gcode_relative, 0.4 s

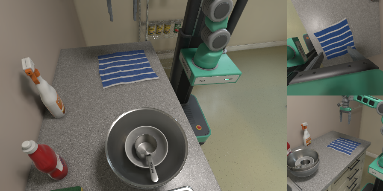R 66 -483 287, 0 -1 -100, 0 -100 1, 93. Camera 787 -479 571, -65 9 -75, 11 99 2

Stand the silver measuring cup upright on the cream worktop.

G91 G1 X89.5 Y8.1 Z-17.1 A-1.1 B-0.3 C2.0 S85.0
